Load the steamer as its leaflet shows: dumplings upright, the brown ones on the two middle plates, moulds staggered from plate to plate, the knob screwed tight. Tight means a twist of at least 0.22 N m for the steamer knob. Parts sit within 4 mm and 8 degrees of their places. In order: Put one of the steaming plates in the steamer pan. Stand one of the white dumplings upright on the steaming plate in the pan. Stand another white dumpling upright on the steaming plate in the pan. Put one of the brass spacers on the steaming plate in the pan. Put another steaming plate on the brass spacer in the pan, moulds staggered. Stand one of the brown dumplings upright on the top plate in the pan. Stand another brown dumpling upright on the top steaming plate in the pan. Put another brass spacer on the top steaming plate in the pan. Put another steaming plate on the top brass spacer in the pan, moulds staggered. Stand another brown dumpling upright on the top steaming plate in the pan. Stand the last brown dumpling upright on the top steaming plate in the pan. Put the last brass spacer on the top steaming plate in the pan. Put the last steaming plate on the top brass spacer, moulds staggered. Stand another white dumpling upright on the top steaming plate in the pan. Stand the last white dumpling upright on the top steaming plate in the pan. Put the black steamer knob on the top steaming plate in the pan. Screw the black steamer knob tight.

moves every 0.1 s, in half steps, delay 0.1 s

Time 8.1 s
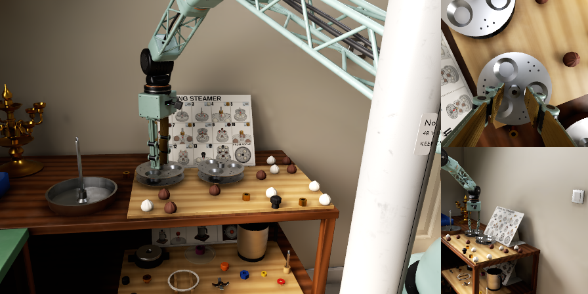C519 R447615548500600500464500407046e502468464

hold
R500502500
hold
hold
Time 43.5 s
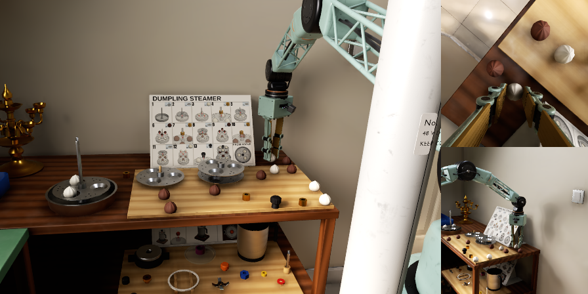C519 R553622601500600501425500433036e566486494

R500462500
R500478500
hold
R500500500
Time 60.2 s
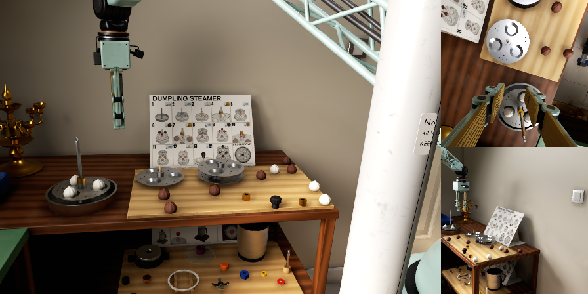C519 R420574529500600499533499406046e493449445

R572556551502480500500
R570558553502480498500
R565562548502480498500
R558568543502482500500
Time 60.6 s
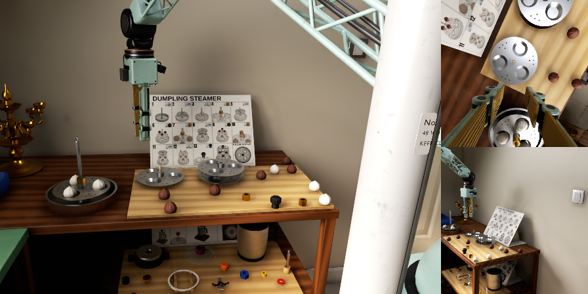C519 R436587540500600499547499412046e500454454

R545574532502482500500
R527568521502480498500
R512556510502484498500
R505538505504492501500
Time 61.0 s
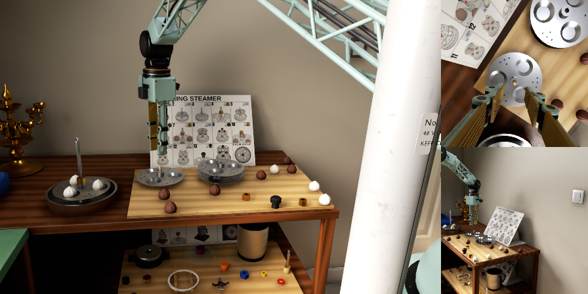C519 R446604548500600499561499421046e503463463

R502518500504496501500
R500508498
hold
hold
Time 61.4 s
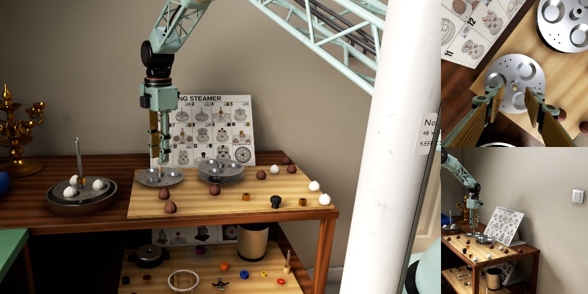C519 R447608548500600500563500423046e503464463

hold
R500524500
R500546500500502500500
R500560500
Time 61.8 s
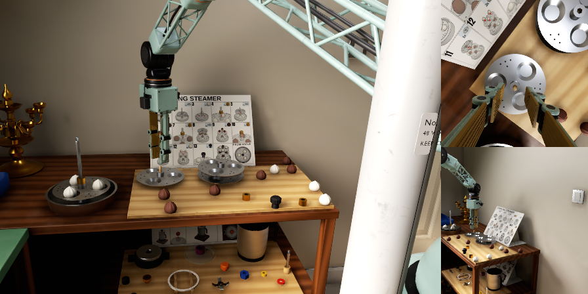C519 R447611548500600500563500423046e502467464

R500552500
R500538500
R500524500
R500508500
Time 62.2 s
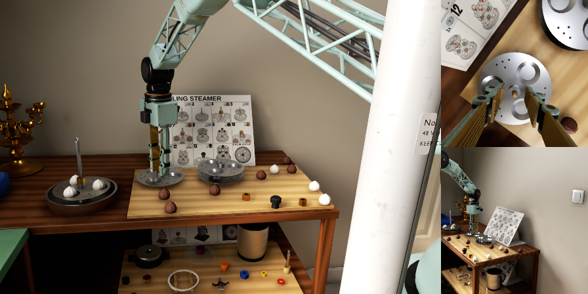C519 R447622548500600500563500422046e501472466

hold
hold
hold
R500500500500500500469
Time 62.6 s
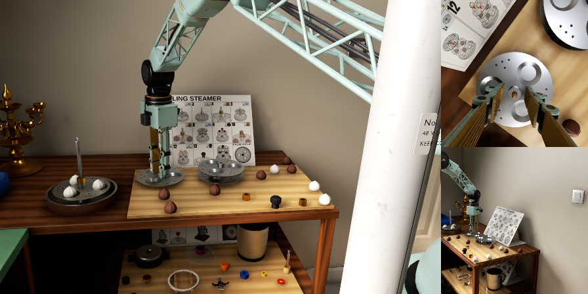C519 R447622548500600500563500422046e501472466

hold
hold
hold
hold
hold
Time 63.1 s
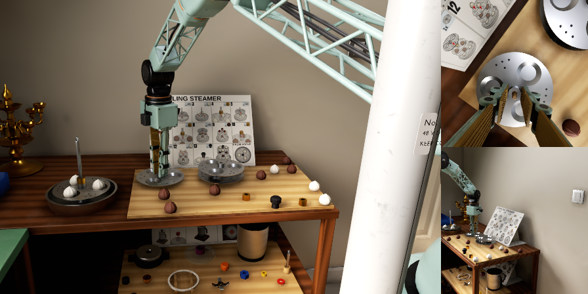C519 R447622548500600500563500422024e501472466

R500496500
R500482500
R500462500
R500442500
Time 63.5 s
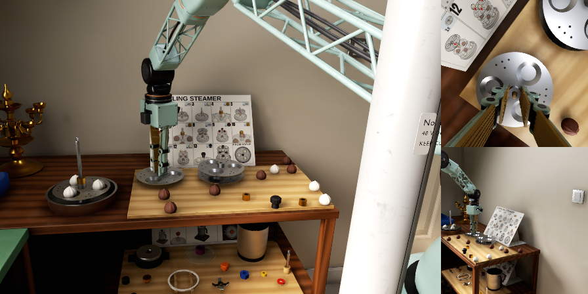C519 R447620548500600500563500422024e501471465

R500434500
R500446500
R500464500
R500484500
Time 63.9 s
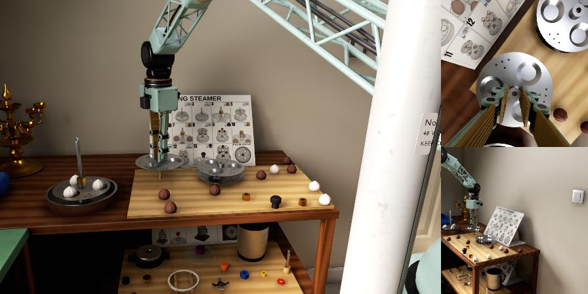C519 R447607548500600501563501422024e503463462

hold
hold
hold
R493470495500514500500
R484440489500528500500
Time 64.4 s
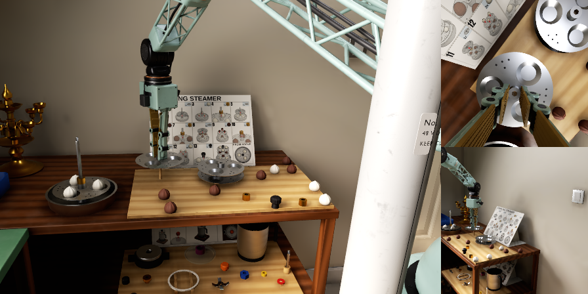C519 R447606548500600500563500422024e503463462

R466418474500532500500
R450420463498530500500
R437424452498530498500
R432430449498532498500
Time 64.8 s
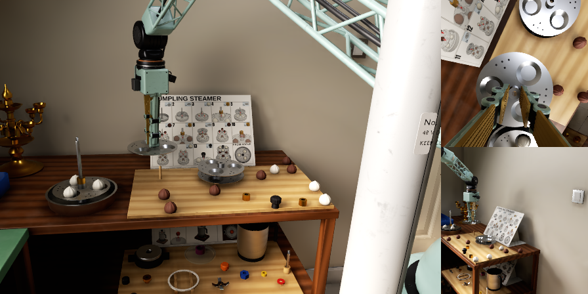C519 R440591543499600501543501410024e502454456

R426440446498532500500
R424442444498530500500
R424444444498530500500
R424444444498530502500
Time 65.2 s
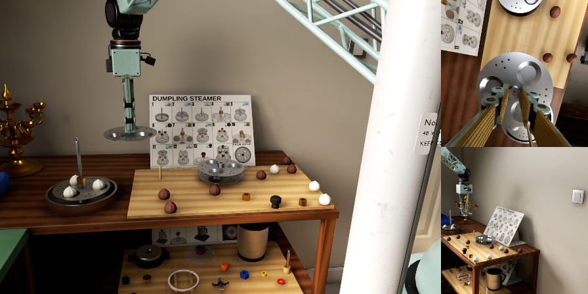C519 R422575529501600501517501401024e492448444

R423444444498532502500
R423448442498532502500
R419460441500530500500
R421476442500530500500
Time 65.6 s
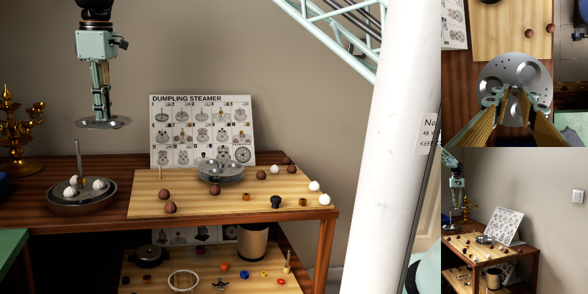C519 R405563517500600501492501400024e484447435

R437508452500532502500
R457534468498530502500
R478540486497520504500
R492532497499510504500
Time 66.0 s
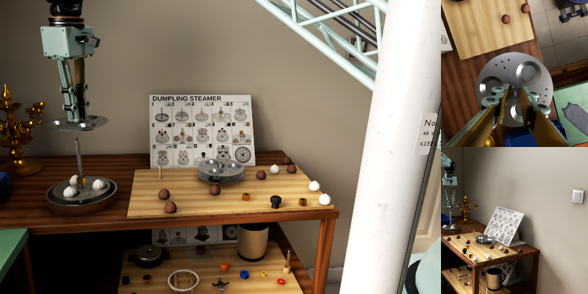C519 R392566507501600500469501405024e477452432

R500514500500504502500
hold
R502500500500500500500
hold
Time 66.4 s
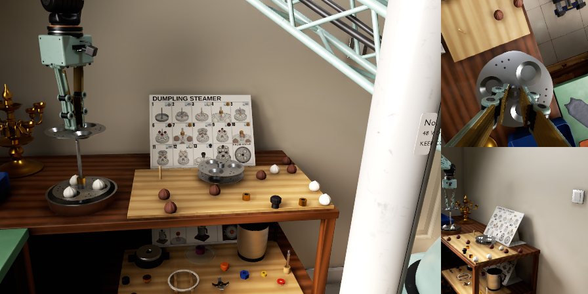C519 R392569507500600500466500406024e477452432

hold
R500510500
R500522500
R498528500
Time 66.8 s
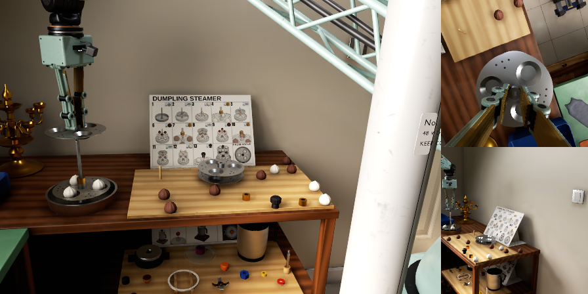C519 R392571507500600500466500406024e477453433

R498524498
R500522500
R500520500
R500512500
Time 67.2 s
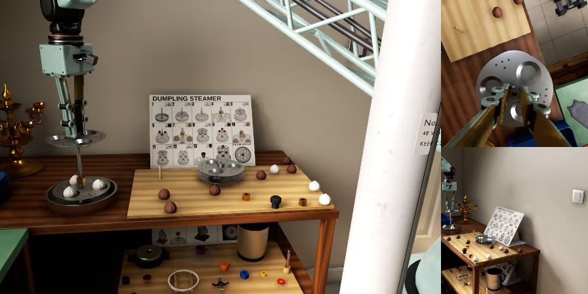C519 R392577507500600500466500406024e476455433

hold
hold
R500520500
R500544500
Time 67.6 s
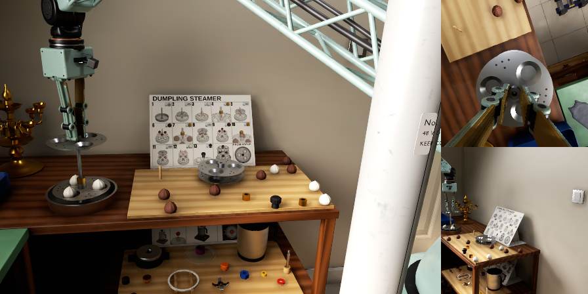C519 R392578507500600500466500406024e476456434

R500564500
R500566500
R500566500
R500566500
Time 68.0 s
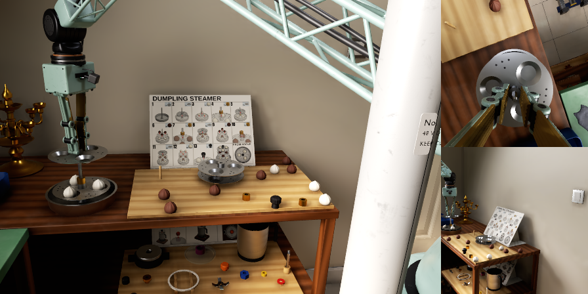C519 R392590507500600500466500406024e474461435

R500554500
R500544500
R500530500
R500516500
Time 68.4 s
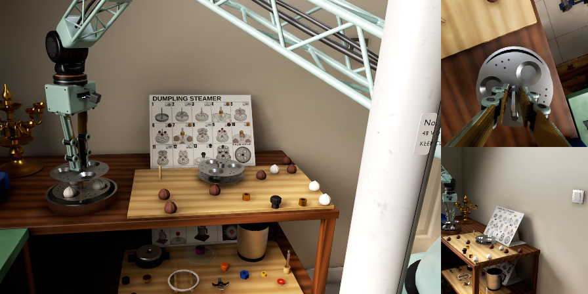C519 R392603507500600500466500406024e472467437

R500506500
R500502500
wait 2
R500502500500500500536
hold
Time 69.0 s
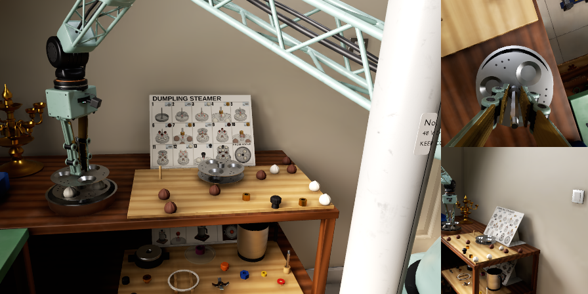C519 R392605507500600500466500406024e471467438

hold
hold
hold
hold
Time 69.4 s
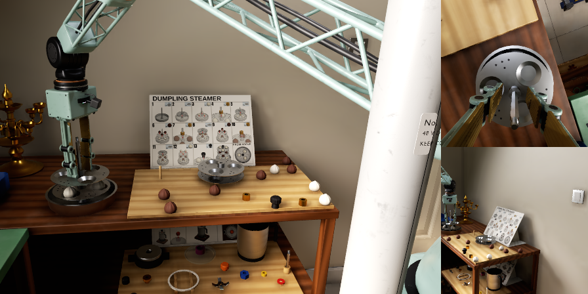C519 R392605507500600500466500406060e471468438

R500486500
R500460498
R509432495
R520414489
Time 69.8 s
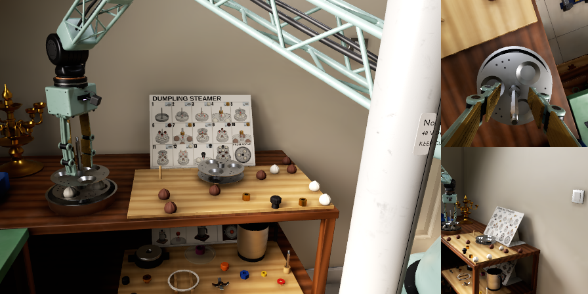C519 R392599507500600500466500406060e473462436

R542422479
R567446467
R582478462
R590504461
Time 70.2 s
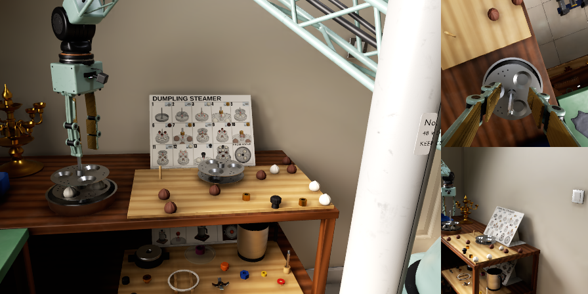C519 R401586503499600501466501406060e480448432

R593520469
R597524480
R598524497
R597524515
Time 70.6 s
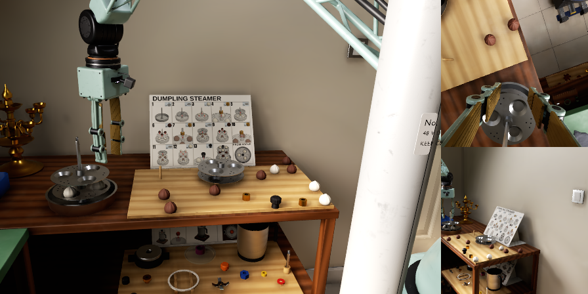C519 R421589496499600501466501406060e491434429

R592526532
R588528544
R581536547
R574548543
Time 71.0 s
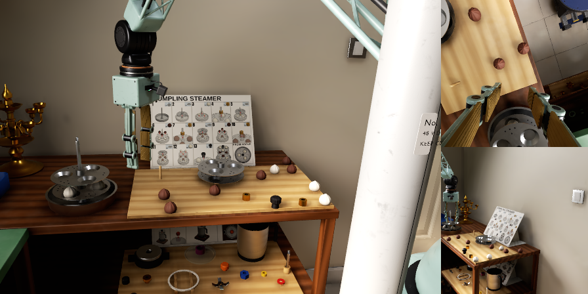C519 R442594502499600500466500406060e501431435

R557556534
R535558522
R516552511
R508536503
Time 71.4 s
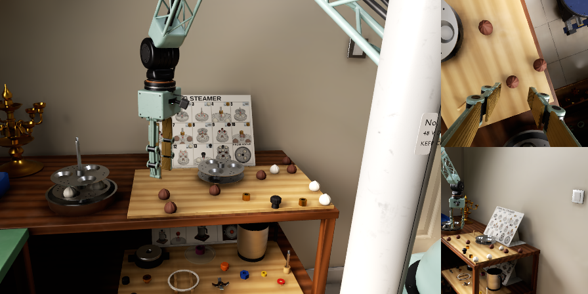C519 R455607510499600499466499406060e504439445

R504520501
R500508500
hold
hold
